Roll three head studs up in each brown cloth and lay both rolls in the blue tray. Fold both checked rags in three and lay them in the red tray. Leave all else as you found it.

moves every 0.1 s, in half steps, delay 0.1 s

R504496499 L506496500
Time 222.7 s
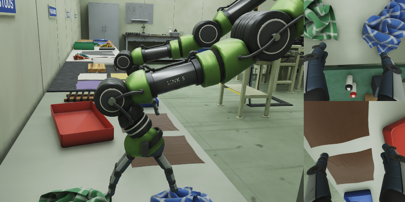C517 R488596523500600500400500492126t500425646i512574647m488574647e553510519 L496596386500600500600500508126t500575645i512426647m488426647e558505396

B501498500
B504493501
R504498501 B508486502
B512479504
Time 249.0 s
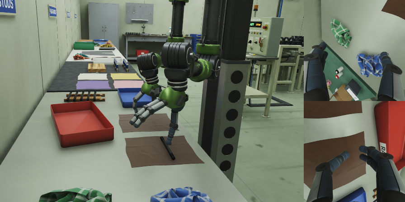C517 R486602547460591490410459486023t500479645i512520647m488520647e531543625 L502579432452582469569557544126t500575645i512426647m488426647e554543517

R426488610497498516500
R429488612497498516500
R436488611498498514500
R442486611500498513500
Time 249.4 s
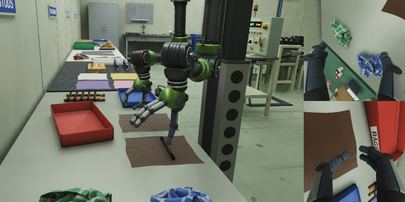C517 R473600566453587487414451487023t500479645i512520647m488520647e540541636 L502579432452582469569557544126t500575645i512426647m488426647e554543517

R447486609500496513500
R453488604503496511500
R456490601503496509500
R460492596503498509500
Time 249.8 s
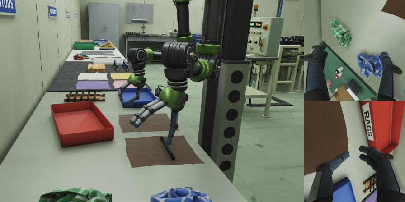C517 R465599580449585486416447485023t500479645i512520647m488520647e546540638 L502579432452582469569557544126t500575645i512426647m488426647e554543517

R462492591504498508500
R465496587506500506500
R464498583507500504500
R462502578508500503500
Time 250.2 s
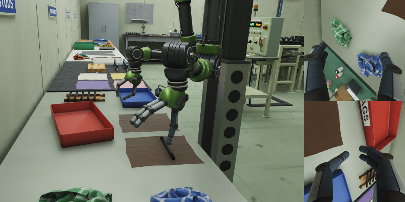C517 R458598596446583487419444483023t500479645i512520647m488520647e553539635 L502579432452582469569557544126t500575645i512426647m488426647e554543517

R458508575508500503500
R454514575508502501500
R452518575509502499500
R447524577508502494500
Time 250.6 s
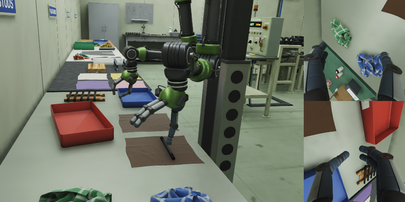C517 R452599606445583490419445481023t500479645i512520647m488520647e552540631 L502579432452582469569557544126t500575645i512426647m488426647e554543517

R443526578508502494500
R440530581507502492500
R436530584508502490500
R431530589506502487500
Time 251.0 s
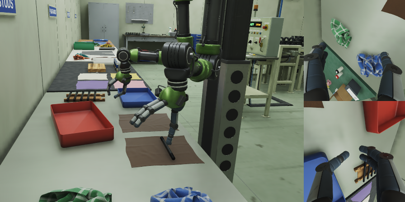C517 R442604619449586494417449479023t500479645i512520647m488520647e542542626 L502579432452582469569557544126t500575645i512426647m488426647e554543517

R428528592504502487500
R425526600502502486500
R423522605501504485500
R423516612501504484500
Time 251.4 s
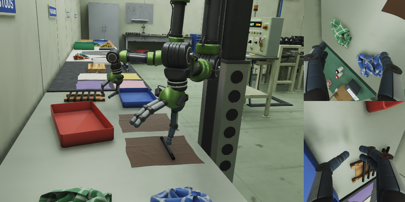C517 R432608632455589496413455479023t500479645i512520647m488520647e530543625 L502579432452582469569557544126t500575645i512426647m488426647e554543517

R423508618499504483500
R425500625497504482500
R428490628497504482500
R438484617497504484500
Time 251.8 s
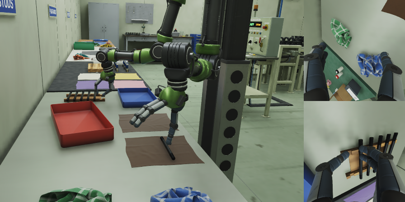C517 R420610650463593496409463481023t500479645i512520647m488520647e510540629 L502579432452582469569557544126t500575645i512426647m488426647e554543517

R453482596496502488500
R471492562
R485502533499500496500
R492514510
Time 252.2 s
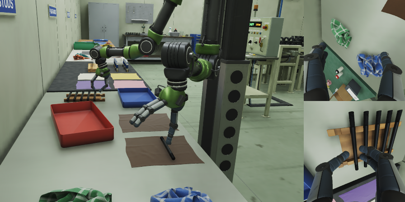C517 R412608664469595494407468483023t500479645i512520647m488520647e495534637 L502579432452582469569557544126t500575645i512426647m488426647e554543517

R493522502
R492530497
R492532497
R491532497
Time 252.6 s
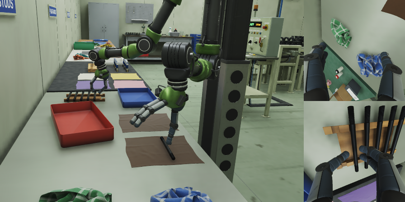C517 R411613665470595494406469483023t500479645i512520647m488520647e491532639 L502579432452582469569557544126t500575645i512426647m488426647e554543517

R492532497
R494528498
R496522499
R496512499
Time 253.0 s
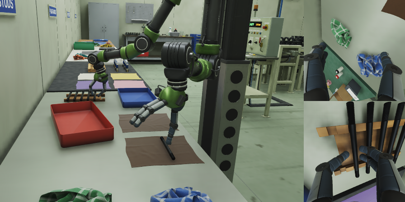C517 R409617665470595494406469483023t500479645i512520647m488520647e488531639 L502579432452582469569557544126t500575645i512426647m488426647e554543517

hold
hold
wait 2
Rt500504500i500495500m500495500
hold
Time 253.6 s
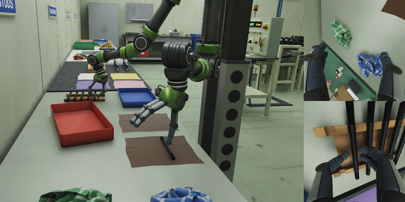C517 R409618665470595494406469483023t500479645i512520647m488520647e487530640 L502579432452582469569557544126t500575645i512426647m488426647e554543517

Rt500504500i500495500m500495500
Rt500504500i500495500m500495500
Rt500504500i500495500m500495500
Rt500504500i500495500m500495500
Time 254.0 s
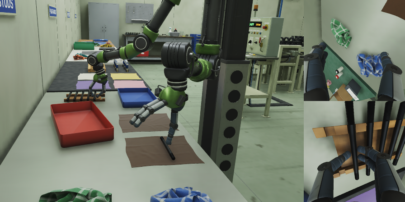C517 R409618665470595494406469483013t500484645i512515647m488514647e487530640 L502579432452582469569557544126t500575645i512426647m488426647e554543517

Rt500504498i500497498m500496498
Rt500512494i500491495m500490495
Rt500519490i500485492m500484492
Rt500520490i500483493m500483492
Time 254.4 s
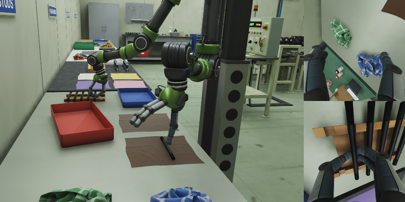C517 R409619665470595494406469483009t500487644i512513646m488512646e487530640 L502579432452582469569557544126t500575645i512426647m488426647e554543517

hold
hold
hold
hold
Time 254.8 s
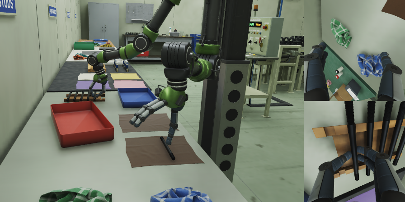C517 R409619665470595494406469483008t500487644i512512646m488512646e487530640 L502579432452582469569557544126t500575645i512426647m488426647e554543517

R502496501
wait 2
R505486497
R506476496
R509464497
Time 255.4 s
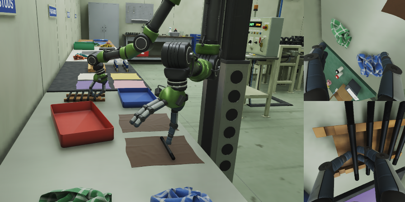C517 R409618665470595494406469483008t500487644i512512646m488512646e487530640 L502579432452582469569557544126t500575645i512426647m488426647e554543517

R511458499
R512452502
R514452502
R514458502
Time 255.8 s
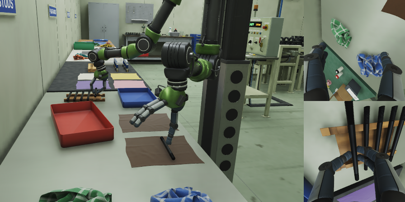C517 R411611665470595494406469483008t500487644i512512646m488512646e491533638 L502579432452582469569557544126t500575645i512426647m488426647e554543517

R513466498
R518482477501500503500
R526496452502500507500
R544506418503498511500
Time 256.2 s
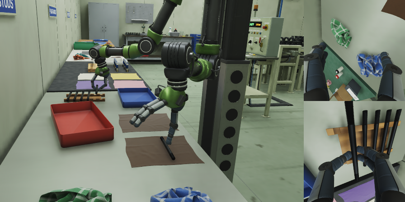C517 R412607663469595495407469483008t500487644i512512646m488512646e494534637 L502579432452582469569557544126t500575645i512426647m488426647e554543517

R561510392504498514500
R572506376505496516500
R580500373504496518500
R583490378503498518500
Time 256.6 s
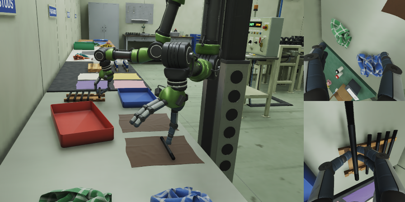C517 R422609645461592497410461480008t500487644i512512646m488512646e513541628 L502579432452582469569557544126t500575645i512426647m488426647e554543517

R584484385499498516500
R583476395497498516500
R583472401497498516500
R579468406495498515500
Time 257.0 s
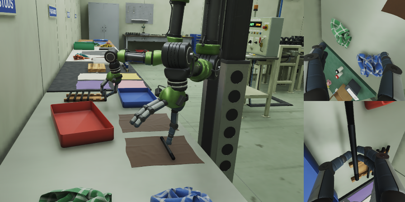C517 R435606627453588497414453480008t500487644i512512646m488512646e532543625 L502579432452582469569557544126t500575645i512426647m488426647e554543517

R578468412496498513500
R572466416494498511500
R569468419492498510500t500518491i500483492
R563470424491498508500
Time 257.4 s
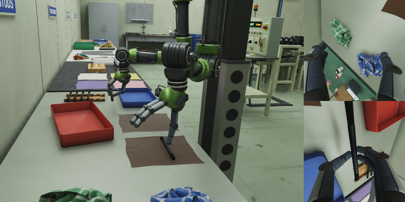C517 R445602615448585495417448480008t500487644i512512646m488512646e543542627 L502579432452582469569557544126t500575645i512426647m488426647e554543517

R561474425492498506500
R555478428492498504500
R552482426491498501500
R545488427491498501500
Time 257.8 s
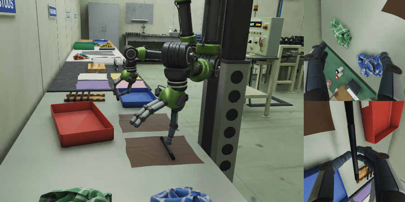C517 R454598603445583491419445481008t500487644i512512646m488512646e551540631 L502579432452582469569557544126t500575645i512426647m488426647e554543517

R542494425492498499500
R538498422492500497500
R538500418493500496500
R538504411494502494500
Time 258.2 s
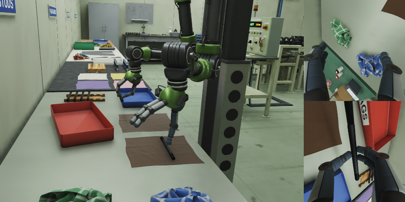C517 R460597591446583488419444483008t500487644i512512646m488512646e552539636 L502579432452582469569557544126t500575645i512426647m488426647e554543517

R539506408496502494500
R543508402496504492500
R548508398498504493500
R554510394499504491500
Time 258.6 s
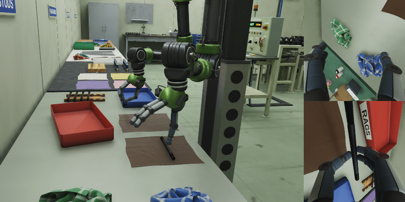C517 R467598574448585487416447486008t500487644i512512646m488512646e544541637 L502579432452582469569557544126t500575645i512426647m488426647e554543517

R559510393499504491500
R565510391499504489500
R572510391500504487500
R580510392502502488500
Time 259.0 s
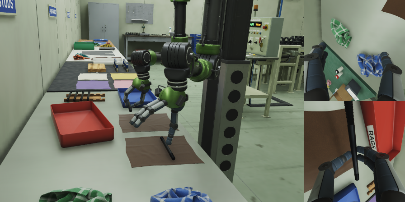C517 R475600560452587489414450488008t500487644i512512646m488512646e538542635 L502579432452582469569557544126t500575645i512426647m488426647e554543517

R586510392502502486500
R590510395504500487500
R593508396504498487500
R596508401505496485500
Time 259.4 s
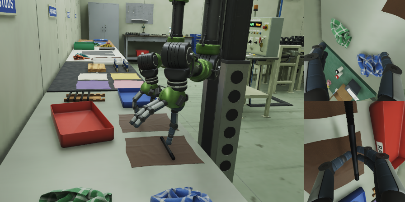C517 R488602543457590491411456488008t500487644i512512646m488512646e531543626 L502579432452582469569557544126t500575645i512426647m488426647e554543517

R597506404505494485500
R593506409505492485500
R590504412505490485500t500517492m500483492
R585506414506488483500
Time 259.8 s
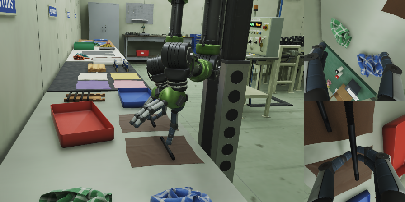C517 R502604527464593493408464484008t500487644i512512646m488512646e528542614 L502579432452582469569557544126t500575645i512426647m488426647e554543517

R581510415504488482500
R578520412504490480500
R576528409502494480500
R574536409502498480500
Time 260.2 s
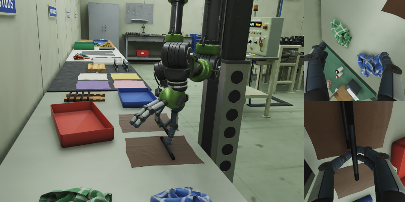C517 R515606514473596494406473478008t500487644i512512646m488512646e527539600 L502579432452582469569557544126t500575645i512426647m488426647e554543517

R569538413502502480500
R558532426504504482500
R543522445502504486500
R526512466501504490500
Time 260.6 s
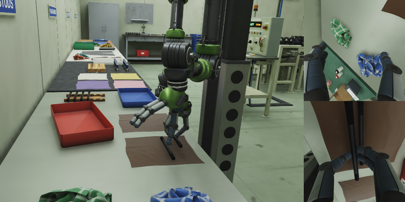C517 R525612500483599496404483478008t500487644i512512646m488512646e526533583 L502579432452582469569557544126t500575645i512426647m488426647e554543517

R513504485
hold
hold
hold
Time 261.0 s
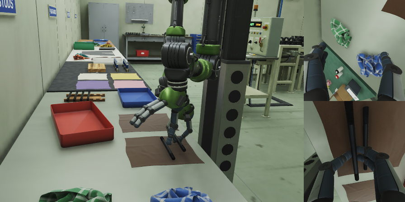C517 R528614497486599497403486479008t500487644i512512646m488512646e526529577 L502579432452582469569557544126t500575645i512426647m488426647e554543517

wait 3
R501498503
R501500504
hold
hold
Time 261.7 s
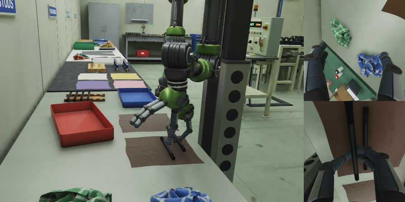C517 R527614497487599497403486479008t500487644i512512646m488512646e526529577 L502579432452582469569557544126t500575645i512426647m488426647e554543517

hold
R499506502
R496516501
R494524500
R492528499499498502500
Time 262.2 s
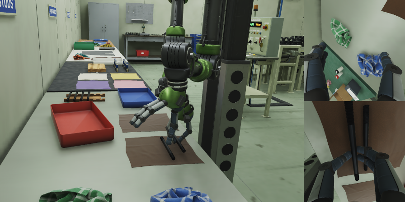C517 R527615497487599497403486479008t500487644i512512646m488512646e526529577 L502579432452582469569557544126t500575645i512426647m488426647e554543517

R494526500
R498522499
R499514502
R502508501500500500500
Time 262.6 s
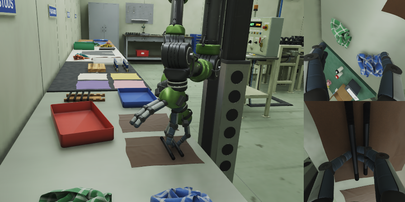C517 R526620497486599497403486478008t500487644i512512646m488512646e525527574 L502579432452582469569557544126t500575645i512426647m488426647e554543517

hold
Rt500519491i500484493m500484493
hold
hold
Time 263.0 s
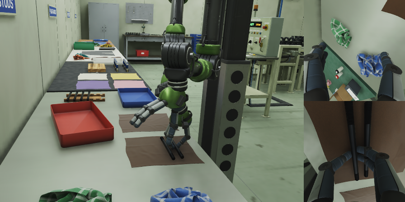C517 R526621497486599497403486478008t500487644i512512646m488512646e525526572 L502579432452582469569557544126t500575645i512426647m488426647e554543517

R501500504
Rt500513494i500489495m500489495
Rt500503499i500498499m500498499
Rt500496501i500504500m500504500
Rt500495501i500504500m500504500
Rt500494502i500503500m500503500
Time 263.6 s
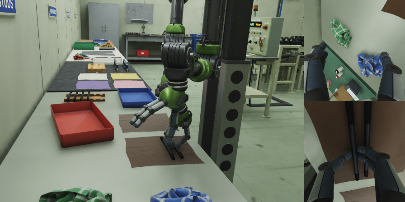C517 R526621497486599497403486478011t500486644i512515647m488515647e525526573 L502579432452582469569557544126t500575645i512426647m488426647e554543517

hold
Rt500494502
R503496503t500494502
R505488504
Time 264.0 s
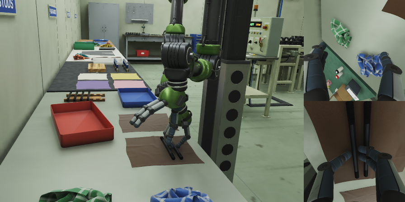C517 R526621497486599497403486479016t500484645i512517646m488517646e525526573 L502579432452582469569557544126t500575645i512426647m488426647e554543517

R505476504499500502500t500494502
R505466504499500504500
R505458504t500502500
R504458506499500504500
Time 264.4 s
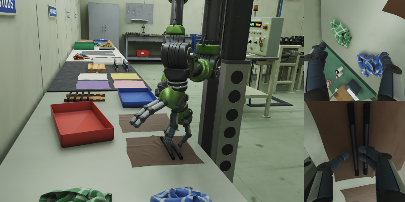C517 R526617497485599497403485479022t500478647i512517646m488517646e526529576 L502579432452582469569557544126t500575645i512426647m488426647e554543517

R503462503499500504500t500503499
R503470503t500502499
hold
hold
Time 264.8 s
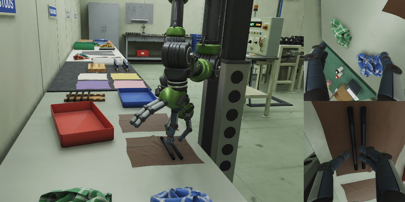C517 R527612497484599496404483479019t500481646i512517646m488517646e526530578 L502579432452582469569557544126t500575645i512426647m488426647e554543517

hold
hold
R495494515499500504500t500498500i500502500m500502500
R487492532498498506500
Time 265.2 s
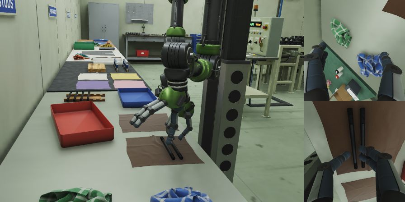C517 R527611497483599496404483479018t500482645i512517646m488517646e527530579 L502579432452582469569557544126t500575645i512426647m488426647e554543517

R474484559497496509500t500498500
R461478580496494511500
R452472596497496516500
R445468602497498516500
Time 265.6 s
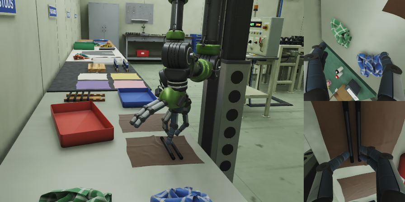C517 R522609505479598494405478477022t500480646i512519646m488519646e527535587 L502579432452582469569557544126t500575645i512426647m488426647e554543517

R441468603499502516500
R438472599499506516500
R435480594497508516500
R430486591497510516500
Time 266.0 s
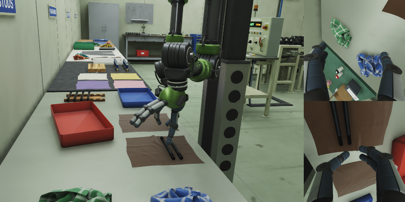C517 R513604521471595493407470478022t500480646i512519647m488519646e527540604 L502579432452582469569557544126t500575645i512426647m488426647e554543517

R424492589495510515500
R421492588495510515500
R416494590495508515500
R412492593495506515500
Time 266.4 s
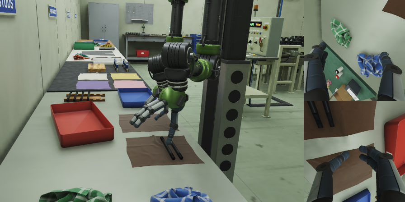C517 R501603534464593492409463484022t500480646i512519647m488519646e529542617 L502579432452582469569557544126t500575645i512426647m488426647e554543517

R411492597495504515500
R410490601493502515500
R413488604496500513500
R416488607496498513500
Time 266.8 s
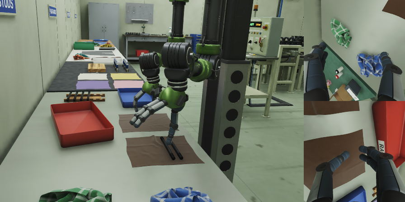C517 R484601551456589489412455487022t500480646i512519647m488519646e534542631 L502579432452582469569557544126t500575645i512426647m488426647e554543517

R422486609498498512500
R428488609498498512500
R435486607500498513500
R441488607501496511500
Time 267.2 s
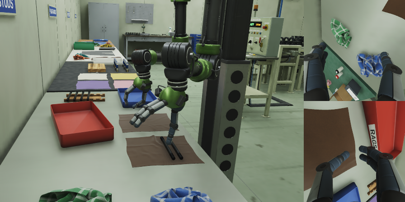C517 R473599565452587487414450487022t500480646i512519647m488519646e539542636 L502579432452582469569557544126t500575645i512426647m488426647e554543517

R448488605501496511500
R453490603501496509500
R459490598503496509500
R463492593504498508500
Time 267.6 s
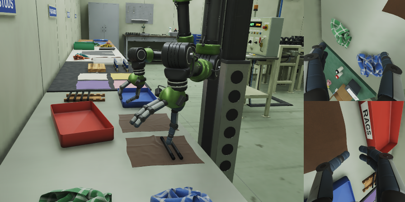C517 R464597583448584486417446485022t500480646i512519647m488519646e549540638 L502579432452582469569557544126t500575645i512426647m488426647e554543517

R465494587506498506500
R467496582507500504500
R464500577507500504500
R463504574506502502500
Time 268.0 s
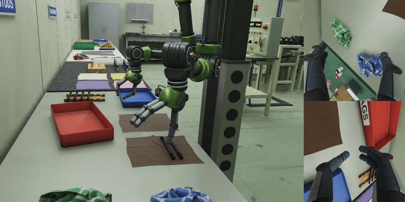C517 R458597596445583488419444482022t500480646i512519647m488519646e553539635 L502579432452582469569557544126t500575645i512426647m488426647e554543517

R458510570506502502500
R454516569506502500500
R448522567507502498500
R443526570508502496500
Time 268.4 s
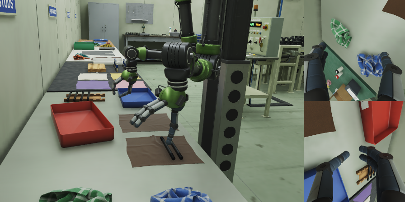C517 R451599607445583491419445481022t500480646i512519647m488519646e551540630 L502579432452582469569557544126t500575645i512426647m488426647e554543517

R436530572508502494500
R432532572507502492500
R427534575506502489500
R423534580506502489500
